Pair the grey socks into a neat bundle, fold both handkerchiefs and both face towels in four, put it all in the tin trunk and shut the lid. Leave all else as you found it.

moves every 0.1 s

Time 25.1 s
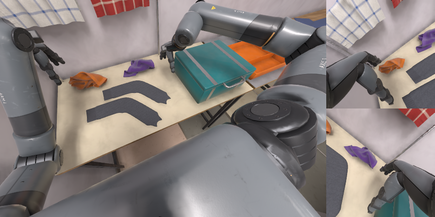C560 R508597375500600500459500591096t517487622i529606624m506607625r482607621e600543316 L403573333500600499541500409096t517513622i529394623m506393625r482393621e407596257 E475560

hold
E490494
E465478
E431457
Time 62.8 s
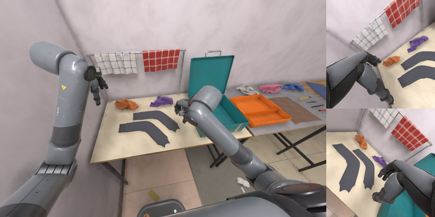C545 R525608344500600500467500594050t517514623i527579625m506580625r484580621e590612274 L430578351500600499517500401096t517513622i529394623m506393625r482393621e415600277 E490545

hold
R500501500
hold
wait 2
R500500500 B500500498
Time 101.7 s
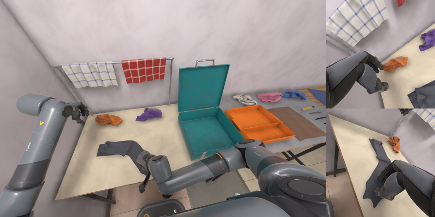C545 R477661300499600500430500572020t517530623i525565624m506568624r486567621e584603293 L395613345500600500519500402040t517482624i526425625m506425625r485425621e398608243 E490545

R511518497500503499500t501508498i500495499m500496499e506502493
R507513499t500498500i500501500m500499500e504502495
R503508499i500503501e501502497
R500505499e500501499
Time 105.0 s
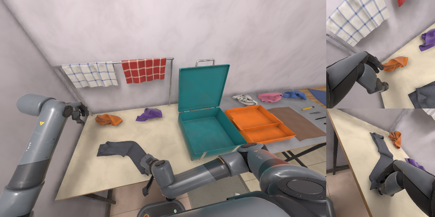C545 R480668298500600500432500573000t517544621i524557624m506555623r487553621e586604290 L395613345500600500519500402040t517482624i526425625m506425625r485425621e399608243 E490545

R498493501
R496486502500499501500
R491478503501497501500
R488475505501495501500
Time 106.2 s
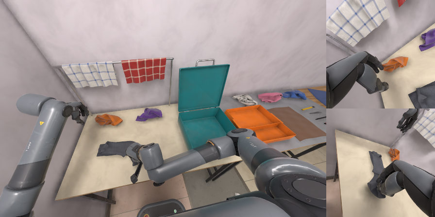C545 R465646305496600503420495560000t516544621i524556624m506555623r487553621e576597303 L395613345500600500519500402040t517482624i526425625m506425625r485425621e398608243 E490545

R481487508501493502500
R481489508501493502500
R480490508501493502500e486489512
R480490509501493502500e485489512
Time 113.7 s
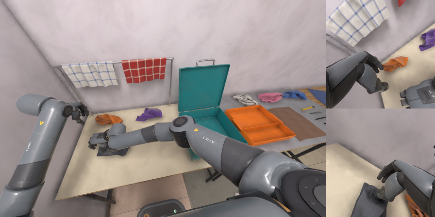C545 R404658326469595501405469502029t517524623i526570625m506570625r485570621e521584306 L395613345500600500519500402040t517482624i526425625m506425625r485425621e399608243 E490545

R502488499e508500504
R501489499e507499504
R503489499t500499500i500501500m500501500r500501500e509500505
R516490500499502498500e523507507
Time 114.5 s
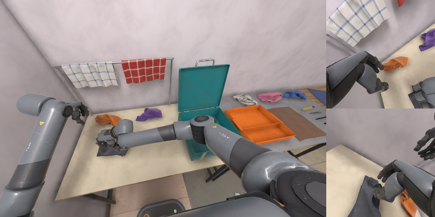C545 R421650326478597502403478511035t517521623i526572625m506572625r485573621e540589311 L395613345500600500519500402040t517482624i526425625m506425625r485425621e398608243 E490545

R536493500499505494500t500498500i500502500m500502500r500502500
R536493500499505494500
R537493500499505493500t500498500i500502500m500502500r500502500
R537493500499505493500
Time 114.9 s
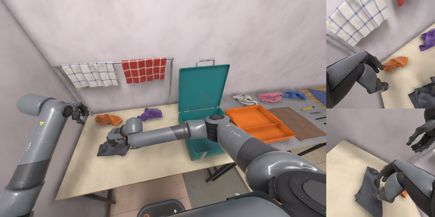C545 R435648326486599503403485518038t517520623i526574625m506574625r485574621e554589313 L395613345500600500519500402040t517482624i526425625m506425625r485425621e399608243 E490545

R534493500499505494500
R521496500499503496500
R507499500
hold
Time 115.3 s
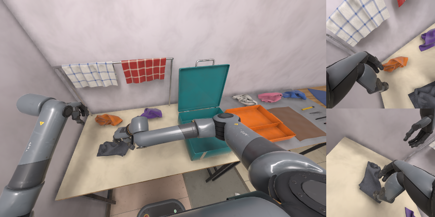C545 R445646326491600502403491523040t517519623i526575625m506575625r485575621e562587313 L395613345500600500519500402040t517482624i526425625m506425625r485425621e398608243 E490545

hold
hold
hold
R499510502500501501500e498503499
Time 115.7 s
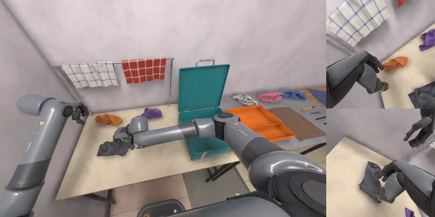C545 R445646327491600502403491523040t517519623i526575625m506575625r485575621e561587313 L395613345500600500519500402040t517482624i526425625m506425625r485425621e398608243 E490545

R498521505t500499500m500501500r500501500
R497526506500502501500
R498525506501502502500i500501500
R498525505501501502500
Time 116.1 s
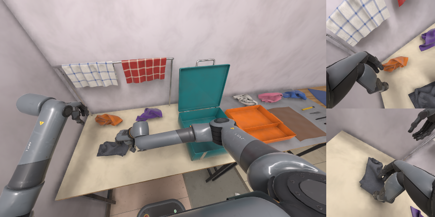C545 R444657329489599503404489525041t516518623i526576625m506576625r485576621e560592311 L395613345500600500519500402040t517482624i526425625m506425625r485425621e399608243 E490545

R498524505501501502500
R499518503500501501500
R500511501
R500507500
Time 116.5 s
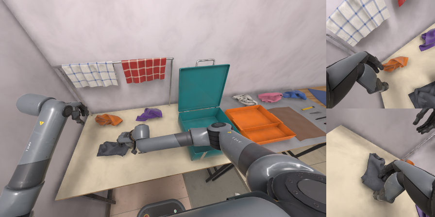C545 R443664330488599503404488526042t516518623i526576625m506576625r485576621e558596308 L395613345500600500519500402040t517482624i526425625m506425625r485425621e399608243 E490545

R500507500
R500507500
R500507500
R500505500
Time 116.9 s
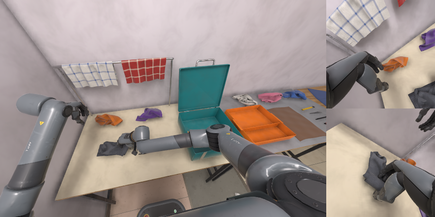C545 R443667330488599503404488526042t516518623i526576625m506576625r485576621e557597307 L395613345500600500519500402040t517482624i526425625m506425625r485425621e398608243 E490545

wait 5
Rm500501500
hold
Rt500501500m500500501r500496500
R499501500t501506500i500497500m500498500r501494500
Rt500504500i500496500m500496500r500496500
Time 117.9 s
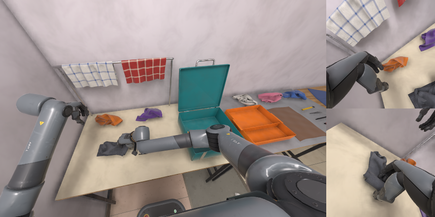C545 R443667330488599503404488526039t517520623i526575625m506575625r485573621e557597307 L395613345500600500519500402040t517482624i526425625m506425625r485425621e398608243 E490545

R498501500500500499500t500504500i500497500m500498500r500497500
Rt500499500
R499501500t500499500r500497500
R499501501499500499500t501506499i500496499m500498499r500497500
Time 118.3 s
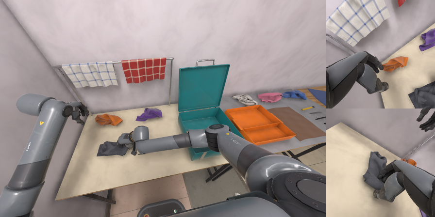C545 R442667330489599503404488526035t517522623i526573625m506573624r485569621e556597307 L395613345500600500519500402040t517482624i526425625m506425625r485425621e399608243 E490545

R498501501t501514498i499492499m500496499
R498502500500500498500t501517496i499490498m500495499
Rt501514496i499491498m500495499r500498500
R499501500t501509498i499492499m500495500r500497500
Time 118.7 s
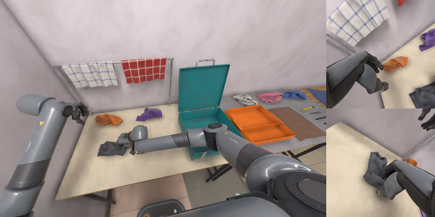C545 R442667331490600503404490526012t518537620i525565623m506568623r486567621e554597308 L395613345500600500519500402040t517482624i526425625m506425625r485425621e399608243 E490545

R499501501m500496500r500496500
R499502501499500499500t500505499i500494499m500496500r500496500
R499502501t500506498i499493498m500496499r500496500
R499502501t501507498m500496499r500497500
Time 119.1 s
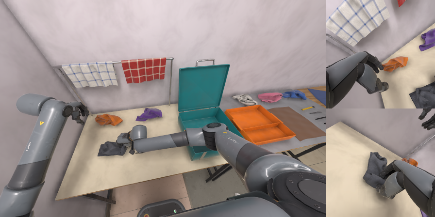C545 R441667331491600502404491526007t517539620i525562623m506564623r486562621e553596308 L395613345500600500519500402040t517482624i526425625m506425625r485425621e398608243 E490545

R499502500500500498500
R499502500i500494499m500497500r500498500
R499502501t501507498m500497500
R499502501t501508498i499493499m500496500r500498500
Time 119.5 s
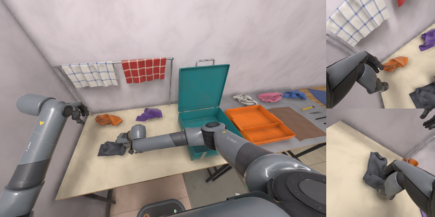C545 R440667331492600502404492526006t517539621i525560623m506562623r486560621e552595308 L395613345500600500519500402040t517482624i526425625m506425625r485425621e398608243 E490545

Ri499493498r500498500
Rt501510497m500496499r500498500
Ri499493498m500496499r500498500
Rr500498500
Rt502511497i499492498m500496499
Rt502511496
Rt502512496m500495498r500498500
Ri499491497
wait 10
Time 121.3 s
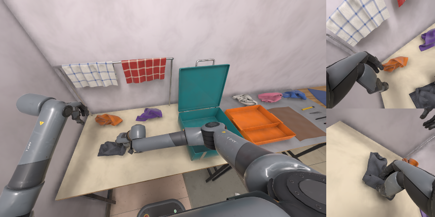C545 R440667331492600502404492526005t517539622i525559624m506561624r487556622e552595309 L395613345500600500519500402040t517482624i526425625m506425625r485425621e398608243 E490545

R499498500
R497492499
R493485499500499500500
R490479499500498500500
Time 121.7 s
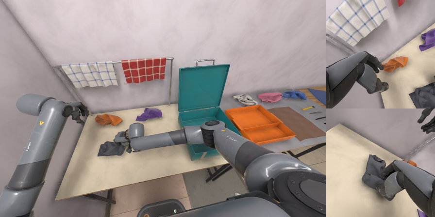C545 R438662331493600502404492525005t517539622i525559624m506560624r487556622e551594309 L395613345500600500519500402040t517482624i526425625m506425625r485425621e399608243 E490545

R487477498500497500500
R484478497500496501500e488484509
R482480497500496501500
R481483497500496500500
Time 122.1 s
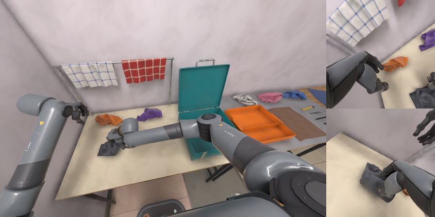C545 R431653330492600501402492520004t518539622i525559624m506560624r487556622e547588313 L395613345500600500519500402040t517482624i526425625m506425625r485425621e398608243 E490545

R480487497500496500500
R480489497500497501500
R480492497500497501500
R481496497500496501500
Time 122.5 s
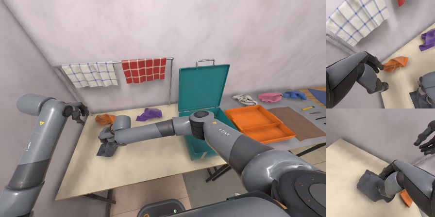C545 R423649328491600501402491515004t518539622i525559624m506560624r487556622e539585313 L395613345500600500519500402040t517482624i526425625m506425625r485425621e399608243 E490545

R481500498500496501500
R481503497500496501500
R481506497501496501500
R483510498501497501500
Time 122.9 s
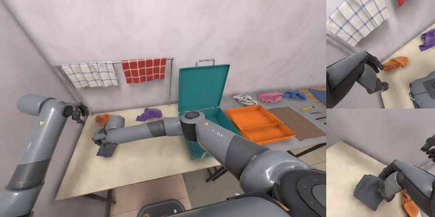C545 R414651327490599501401490509004t518539622i525559624m506560624r487556622e530583311 L395613345500600500519500402040t517482624i526425625m506425625r485425621e399608243 E490545

R488512498500498501500
R492511499500498501500
R494511499
R494511499500499500500
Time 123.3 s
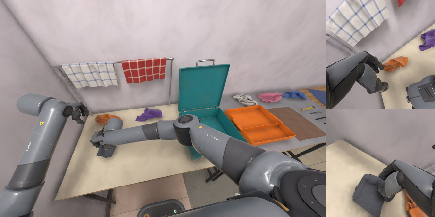C545 R411656327489599500401489507004t518539622i525559624m506560624r487556622e524584308 L395613345500600500519500402040t517482624i526425625m506425625r485425621e399608243 E490545

R496507499
Rt501512496
R500500500
hold
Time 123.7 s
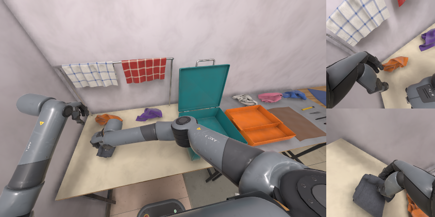C545 R410657327489599500401489506004t518539622i525560625m506560624r487556622e522585306 L395613345500600500519500402040t517482624i526425625m506425625r485425621e399608243 E490545

Rm500495499r500499499
hold
Rm500494498
Rt501513496r500499500
hold
Rt501513495i499490496r500498500
Ri499489496m500494498
Rt501513495
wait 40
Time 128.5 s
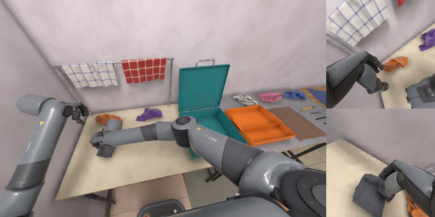C545 R410658327489599500401489506004t518540622i525560625m506560625r487555621e522585306 L395613345500600500519500402040t517482624i526425625m506425625r485425621e399608243 E490545

R498502499500500501500e499497500
R497503499500500502500e496496501
R496504498500500502500e496497500
R496503499500500503500t501512496i499490497e497498499
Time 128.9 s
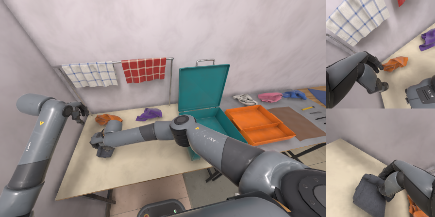C545 R408659326487599500401487506004t518540622i525560625m506560625r487555621e520583306 L395613345500600500519500402040t517482624i526425625m506425625r485425621e399608243 E490545

R497502499t500509497i499491497m500495498
R498501500501500501500t500508497i499492497
R498501499501500501500t500505498i500494498m500497498r500501500
R498500500500500502500t499498500i500499499m500500499r500505500
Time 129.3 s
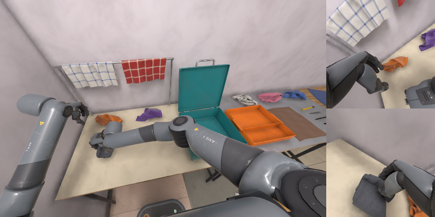C545 R407659326485599501401485506005t518539622i525560625m506560625r487555621e520584306 L395613345500600500519500402040t517482624i526425625m506425625r485425621e399608243 E490545

R498500500t499491501i500504500m500504500r499508499
R498500500500500501500t499493501i500503500m500503500r499507500
R498500500500500502500t500489501i501507500m500507500r499508500
R498500500t500493501i500503500m500502500r500504500
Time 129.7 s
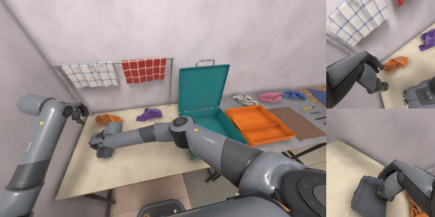C545 R406659326483598501402483506017t517530623i525564625m506564624r486564621e520584305 L395613345500600500519500402040t517482624i526425625m506425625r485425621e399608243 E490545

R498500500500500501500t500489500i501506500m500506500r499507500
R497500500500500501500t500493500i500502500m500502500r500503500
R498500500500500502500t500489500i501506500m500507500r499506500
R498500500t500494500i500503500m500503500r500503500
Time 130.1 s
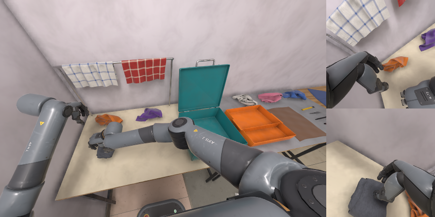C545 R405659326480598501402480506036t517518623i526571625m506571625r485571621e519585305 L395613345500600500519500402040t517482624i526425625m506425625r485425621e399608243 E490545

R498501500500500501500t500491500i501507500m500507500r499507500
R498499500t500493500
R499494500501500501500e501495504
R498488500t500498500i500501500m500501500r500501500e502489508
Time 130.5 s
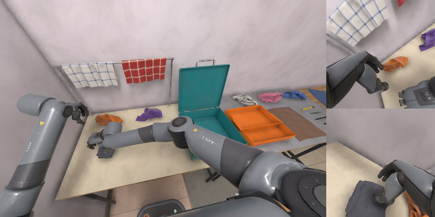C545 R404658326479598501402479506048t517512623i526576625m506576625r485576621e519584305 L395613345500600500519500402040t517482624i526425625m506425625r485425621e399608243 E490545

R498486499t500501500e502489508
R499485498t500504500e503492506
R499484499t500505500e503493505
R501485499t500502500i500503500m500503500r500503500
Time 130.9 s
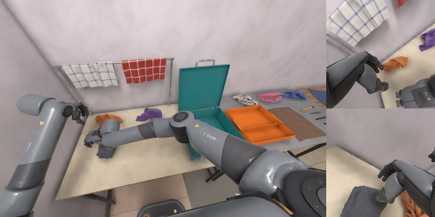C545 R404651326479598502402479506045t517515623i526576625m506576625r485577621e520580308 L395613345500600500519500402040t517482624i526425625m506425625r485425621e399608243 E490545

R512489499499500498500
R526492500499500496500t500498500i500503500m500503500r500503500
R533493500499500495500t500496500i500504500m500504500r500504500
R534494499500500494500t500497500i500502500m500502500r500502500
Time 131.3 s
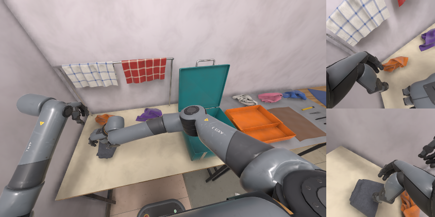C545 R414647325485599501401485506052t517513623i527581625m506581625r484581621e529578313 L395613345500600500519500402040t517482624i526425625m506425625r485425621e399608242 E490545

R533494499500499494500t500495500i500505500m500505500r500505500
R530495499499499495500
R519497500499500497500
hold
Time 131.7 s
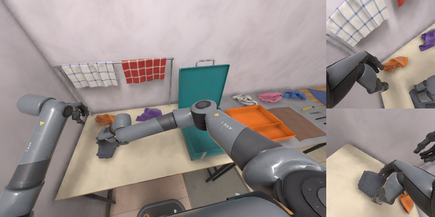C545 R425646325490600500401490506059t517509623i527585625m506585625r484585621e539575317 L395613345500600500519500402040t517482624i526425625m506425625r485425621e398608243 E490545

R501500499500500499500
R499500499
hold
hold
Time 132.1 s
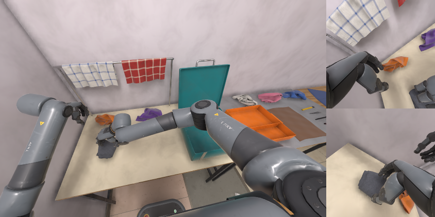C545 R425646325491600501401491506060t517509623i527585625m506585625r484585621e539575317 L395613345500600500519500402040t517482624i526425625m506425625r485425621e399608243 E490545

hold
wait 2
R517487507501506502500t500501500i500499500m500499500r500499500 L507489503505500501500t500499500
R534473514502513505500t500502500i500498500m500498500r500498500 L514479506510500502500m500501500r500501500
R544466518502516506500t500506500m500499500 L519474507511500503500
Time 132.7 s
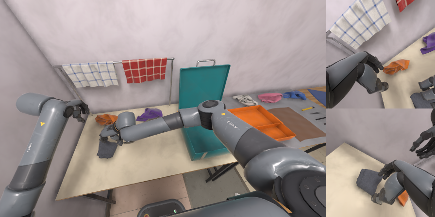C545 R432640328488599503402488515058t517510623i527584625m506584625r484584621e550576318 L398609347499600507519507402040t517481624i526425625m506425625r485425621e400609243 E490545

R544466517502516506500t500503500i500498500m500498500r500498500e552502498 L519474507511500503500i500501500
R542467517502516505500t500503500i500498500m500499500r500498500 L516475507512500502500
R540467517502516505500t500506500i500496500m500497500r500497500 L515476507512500502500t500499500r500501500
R540467517502516505500t500501500i500499500m500499500 L515476507511500502500
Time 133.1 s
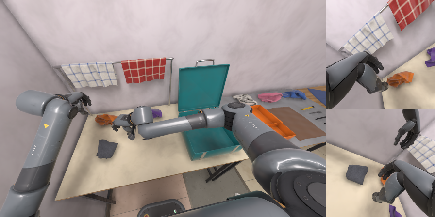C545 R449626336481598510409479537051t517515623i527581625m506582625r484582621e570577316 L405598350495597524518524405038t517481624i526426625m506426625r485426621e401610244 E490545

R541467517502516505500t500504500i500497500m500498500r500497500 L516475507511500502500m500501500
R542467517503516505500t500499500i500499500m500498500 L518475507512500502500
R541468516503516505500t500502500i500498500m500499500r500498500 L517476507512500502500t500499500
R540468516502516505500t500506500i500496500m500498500e535490485 L516476507512500502500i500501500
